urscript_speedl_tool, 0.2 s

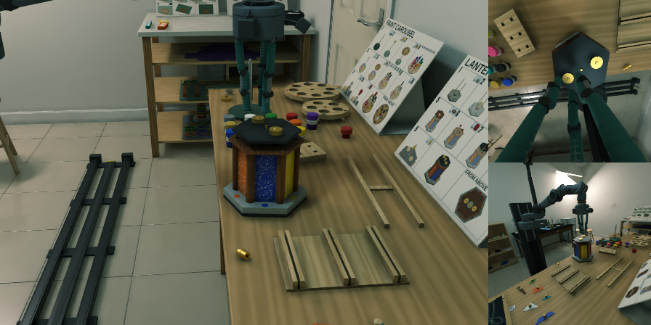R 30 327 969, 1 100 0, 64 -1 -77, 33. Base. Camera 1360, 0 43 90, 100 0 0

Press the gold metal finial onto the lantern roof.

speedl(in_tool([-0.043, 0.037, -0.089, 0.00, -0.04, -1.43]), a=5)
rq_move(190)
set_base([0.000, 0.000, 0.00])
